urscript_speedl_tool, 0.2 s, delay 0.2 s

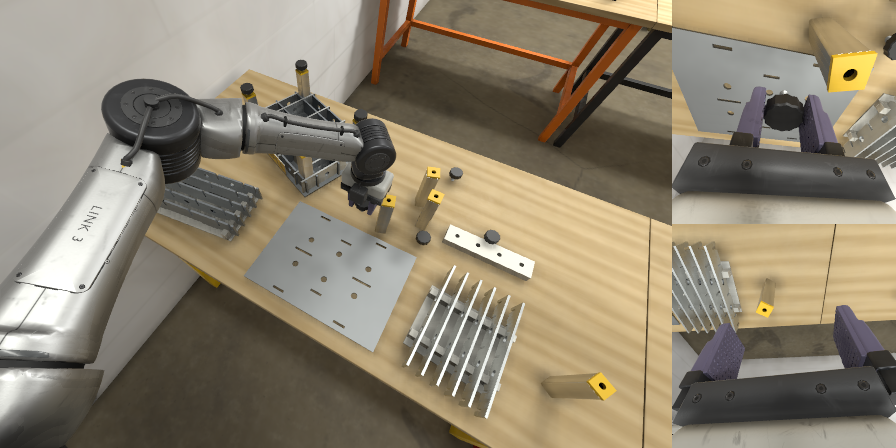R 539 393 53, 0 100 0, 92 0 -39, 94. L 63 555 376, 0 100 0, 87 0 -49, 37. Base. Head 23 60. Camera 704, 0 87 50, 100 0 0

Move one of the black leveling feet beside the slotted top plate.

speedl(in_tool([0.000, 0.000, 0.000, 0.00, 0.00, 0.00]), a=5) # right
rq_move(0) # right
speedl(in_tool([0.088, -0.072, 0.173, 0.00, 0.00, 0.00]), a=5) # left
rq_move(252) # left
set_base([0.000, 0.000, 0.00])
set_head([0.00, 0.00])
